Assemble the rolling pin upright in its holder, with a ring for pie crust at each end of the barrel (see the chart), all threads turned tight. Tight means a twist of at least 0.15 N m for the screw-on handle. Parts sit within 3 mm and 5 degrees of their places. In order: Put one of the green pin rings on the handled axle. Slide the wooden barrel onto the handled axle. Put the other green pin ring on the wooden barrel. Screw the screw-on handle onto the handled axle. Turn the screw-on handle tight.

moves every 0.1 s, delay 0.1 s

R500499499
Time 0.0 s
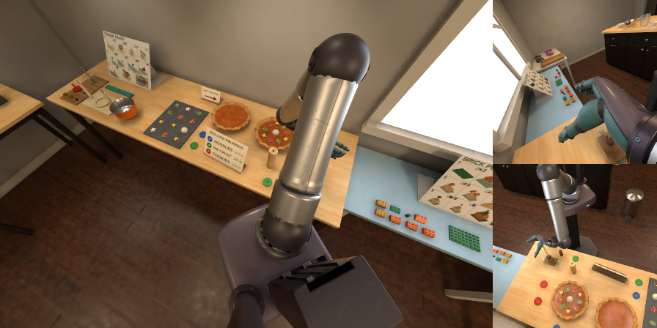C559 R590648367578557527539490408096t515488623i521606624m504606625r487607622l472604602e542550332

R500497499
R500491499e500491500
R500482498e500482500
R500473498e500474499
R500468499e499470497
R500468499e499471497
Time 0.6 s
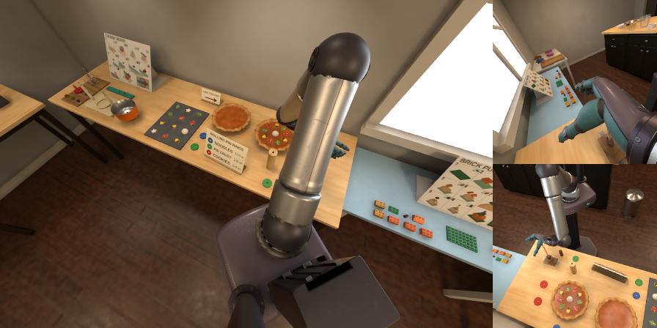C559 R590647367578557527539490408096t515488623i521606624m504606625r487607622l472604602e541548331

R500471499e500473499
R500473499e500473500
R501475499e500474501
R501479499e501477504
hold
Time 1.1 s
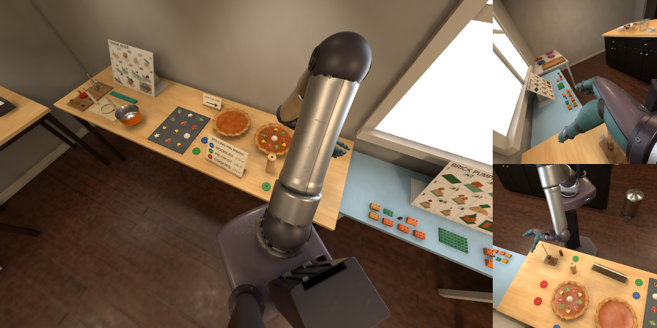C559 R590647367578557527539490408096t515488623i521606624m504606625r487607622l472604602e541548331

hold
R500499498
hold
hold
B500500499
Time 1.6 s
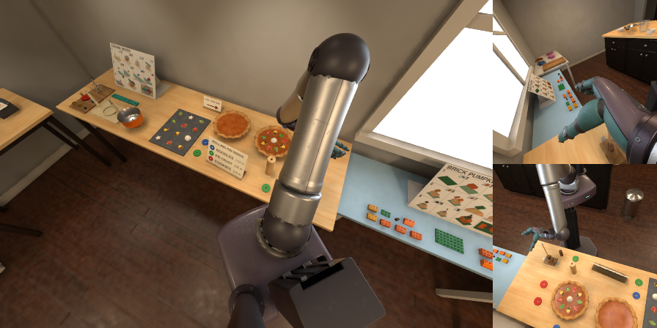C559 R590648367578557527539490408096t515488623i521606624m504606625r487607622l472604602e542550332

B500503493
B501509482
B501515470
B502521459
B503526449
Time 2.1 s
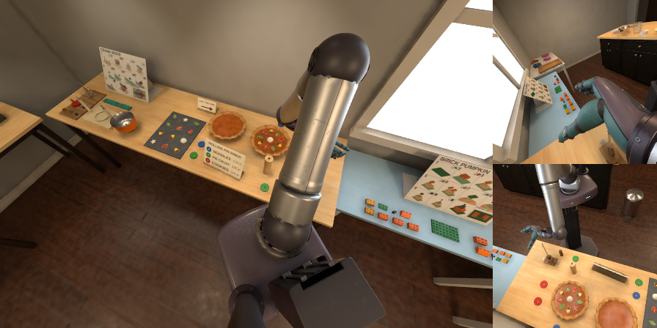C559 R590648367578557527539490408096t515488623i521606624m504606625r487607622l472604602e541550332

B503530440
B504533433
B504535428
B505537424
B505538422
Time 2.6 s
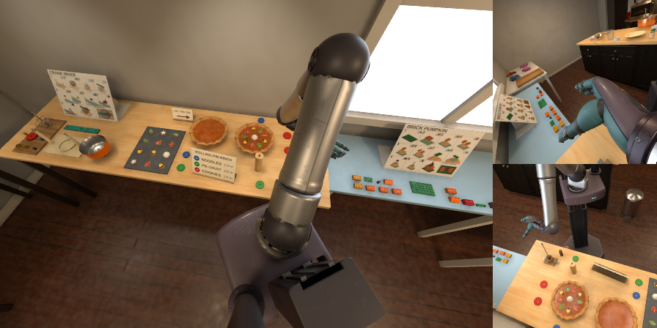C559 R590648367578557527539490408096t515488623i521606624m504606625r487607622l472604602e541550332

B505538423
B505537425
B505535429
B504532434
B503528442
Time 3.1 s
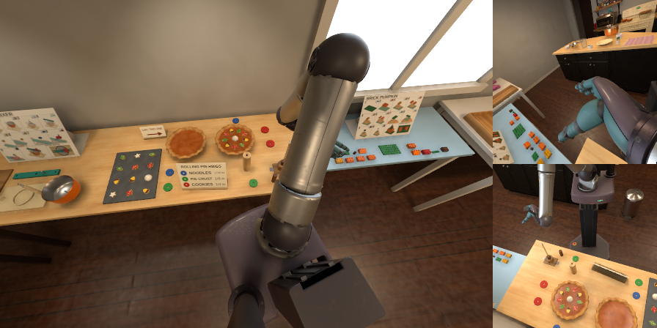C559 R590648367578557527539490408096t515488623i521606624m504606625r487607622l472604602e542550333

B502524451
B502519461
B501513472
B501507484
hold
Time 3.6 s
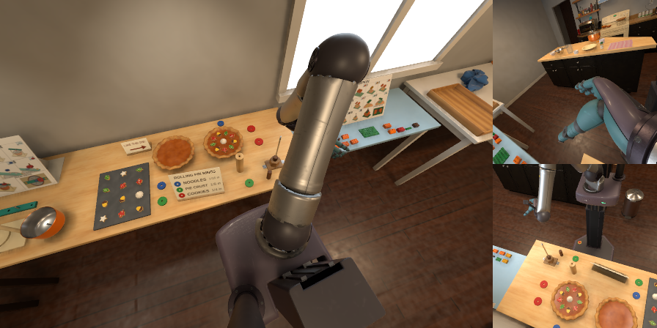C559 R590648367578557527539490408096t515488623i521606624m504606625r487607622l472604602e542550332

hold
hold
hold
hold
hold
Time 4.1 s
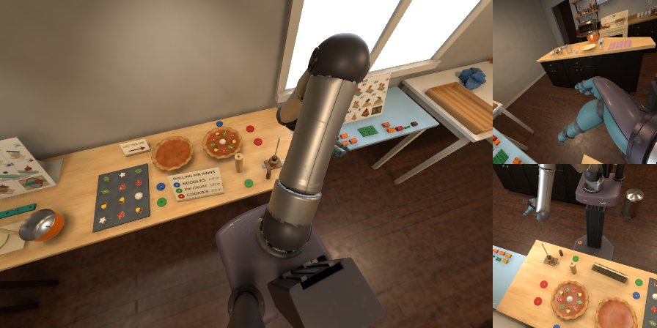C559 R590648367578557527539490408096t515488623i521606624m504606625r487607622l472604602e542550332

R499501498501500501500
R497506496503501502500
R492515493507504505500e497501502
R486525490512507507500e494502504
R478535486517511511500e491502505
R471543481522515513500e489501504
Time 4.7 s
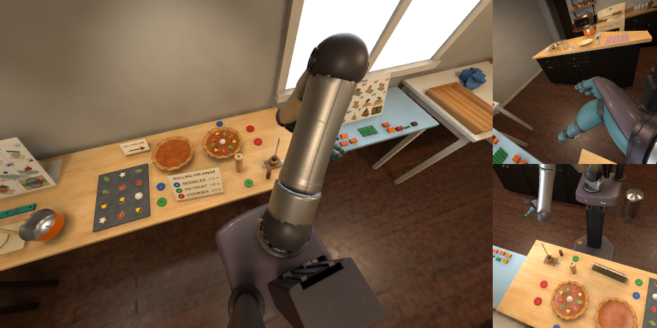C559 R587654365576559529535501406096t515488623i521606624m504606625r487607622l472604602e540550333

R463549476526521515500e488501504
R456552472530527517500e486502505
R450553471533534517500e485501505
R445552470534540517500e484502506
R442550470534546516500e483503506
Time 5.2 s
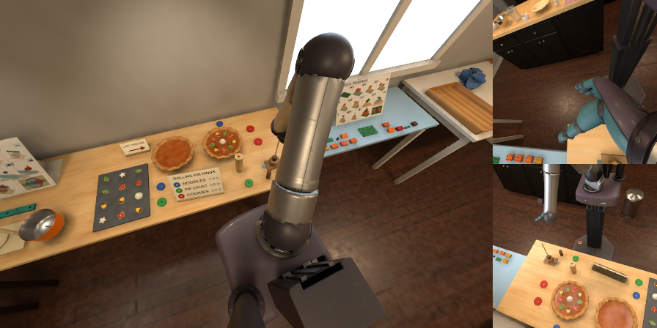C559 R572673357572563528503539408096t515488623i521606624m504606625r487607622l472604602e535551335

R441545472534551515500e482503505
R443540477533555513500e482503505
R447533482532557512500e483502504
R453527488530558511500e484502503
R461521494529557509500e484502502
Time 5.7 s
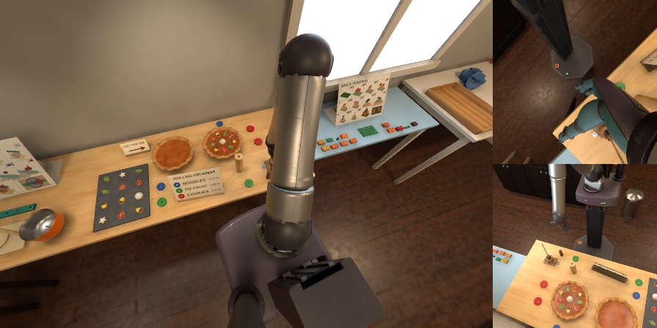C559 R547693344572569504436569466096t515488623i521606624m504606625r487607622l472604602e526553338

R469516499526554508500
R476511503524549507500
R484507505521542506500
R490504505518535504500
R494501505514527503500
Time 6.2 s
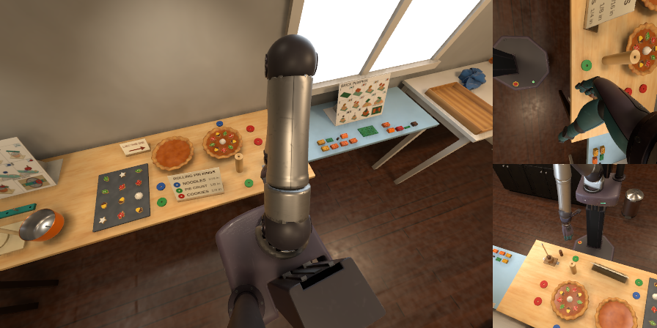C559 R535699344559579482431560541096t515488623i521606624m504606625r487607622l472604602e520554338

R497500504510519502500
R499500502506511501500
hold
R500500499501502500500
hold
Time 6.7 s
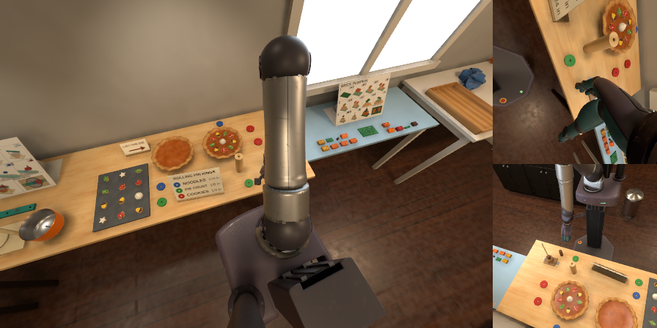C559 R533699345552583479441553562096t515488623i521606624m504606625r487607622l472604602e518554338

hold
hold
hold
R501499499
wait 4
R499502500501502501500
R494508503503506503500
R488515506506512506500e501515514
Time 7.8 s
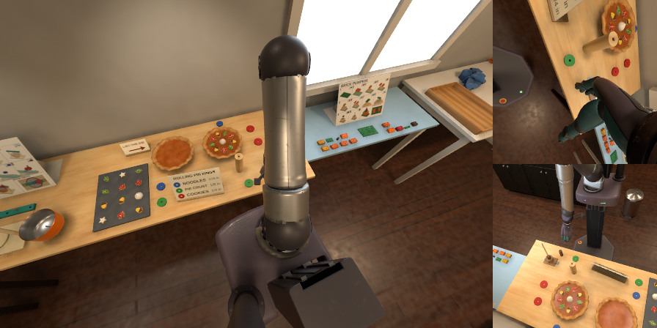C559 R533700345552583479442552563096t515488623i521606624m504606625r487607622l472604602e519554339

R482521509509518508500e500523520
R475527511512524511500e500530525
R470531512514529515500e501538529
R466534512515534518500e503546531
R464534511516538521500e504552531
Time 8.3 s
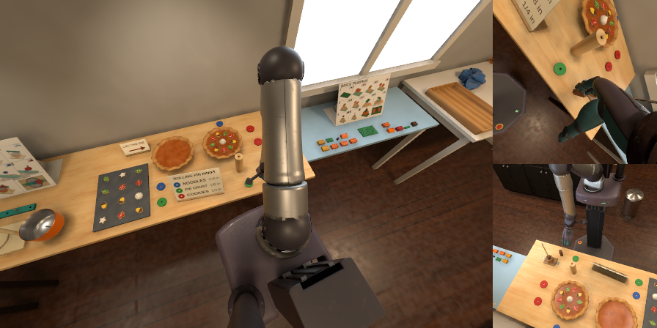C559 R523710350532592479458534584096t515488623i521606624m504606625r487607622l472604602e519567349

R464533510517541524500e505558530
R466530508517543526500e505563527
R469526506517544527500e506565524
R473521503517544527500e507566520
R478516500516542527500e506564515
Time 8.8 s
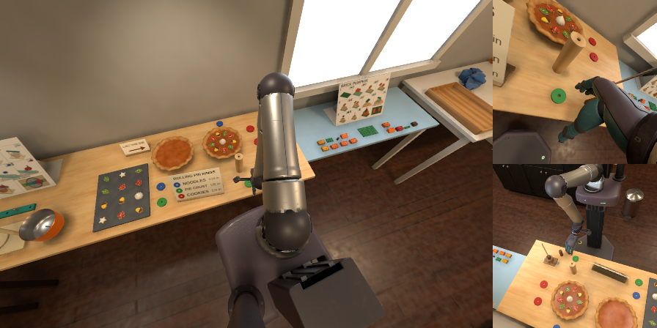C559 R508723354493599492503508600096t515488623i521606624m504606625r487607622l472604602e520587358

R484511497515539525500e507561510
R489507495514535523500e507556506
R493504494513530520500e505549504
R496502494511524516500e502540501
R498500494508518512500e503529500
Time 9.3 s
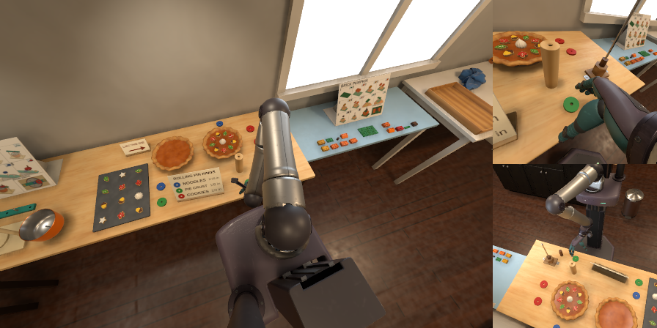C559 R499727354462588527557499582096t515488623i521606624m504606625r487607622l472604602e523614363

R500499495505511508500e503517500
R501500497e500508500
Re499503500
hold
hold
